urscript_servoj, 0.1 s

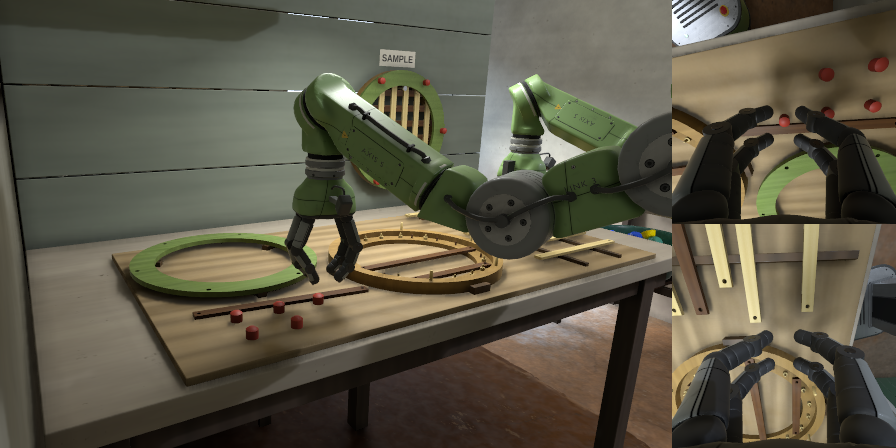R joints 0 -29 90 51 120 148 -45, 462 -197 90, 0 0 -100, -97 26 0, 22, tips 18 -19 147, 18 19 146, -18 19 146, -18 -19 146. L joints 8 17 34 67 105 165 -20, 564 268 74, 0 0 -100, 45 89 0, 24, tips 19 20 147, 18 -20 147, -18 -20 147, -18 20 147. Torso joints 667. Base. Camera 28 810 350, 66 -70 -25, -72 -69 3
servoj([-0.0025, -0.4991, 1.5723, 0.8986, 2.0879, 2.5860, -0.7904]) # right
rq_move(210) # right
set_thumb([0.018, -0.019, 0.147]) # right
set_index([0.018, 0.019, 0.146]) # right
set_middle([-0.018, 0.019, 0.146]) # right
set_ring([-0.018, -0.019, 0.146]) # right
servoj([0.1426, 0.2910, 0.5983, 1.1756, 1.8285, 2.8755, -0.3454]) # left
rq_move(207) # left
set_thumb([0.019, 0.020, 0.147]) # left
set_index([0.018, -0.020, 0.147]) # left
set_middle([-0.018, -0.020, 0.147]) # left
set_ring([-0.018, 0.020, 0.147]) # left
set_torso([0.667])
set_base([0.000, 0.000, 0.0000])

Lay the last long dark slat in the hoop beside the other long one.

set_index([0.018, 0.018, 0.146]) # right
set_middle([-0.018, 0.018, 0.146]) # right
servoj([0.1463, 0.3175, 0.5045, 1.2348, 1.8566, 2.8469, -0.2406]) # left
set_index([0.018, -0.020, 0.146]) # left
set_ring([-0.018, 0.020, 0.146]) # left
set_base([0.000, 0.000, 0.0003])
